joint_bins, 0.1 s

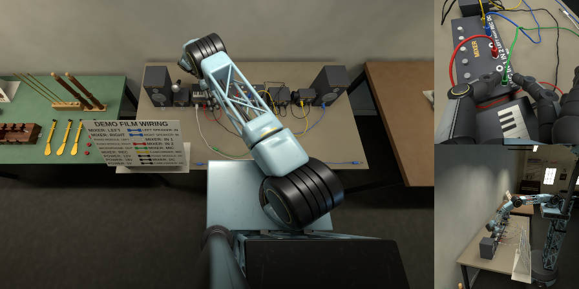R joints -29 87 -5 55 -27 80 -119, 724 169 96, -27 -71 -65, -94 34 1, 18, tips 0 -22 176, 30 122 159, 0 20 178, -30 122 160. Torso joints 779. Base. Head 0 69. Camera -4 204 1104, 36 0 -93, 0 -100 0

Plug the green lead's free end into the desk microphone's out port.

128 128 128 128 128 128 128 35 128 129 128 128 128 128 128 128 128 128 128 128 128 128 128 128 128 128
